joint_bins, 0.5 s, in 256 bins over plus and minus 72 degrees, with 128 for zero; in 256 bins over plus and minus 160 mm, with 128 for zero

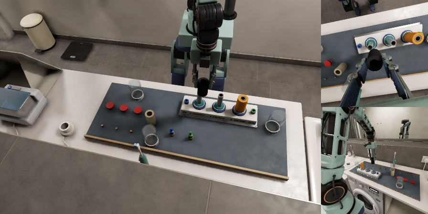R joints 20 17 33 101 -10 65 15, 484 56 226, 1 0 -100, -2 100 0, 39. Torso joints 419. Base. Camera 1085 81 914, -55 -19 -81, -20 97 -9

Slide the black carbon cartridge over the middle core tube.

114 130 131 131 126 123 145 65 128 128 128 128
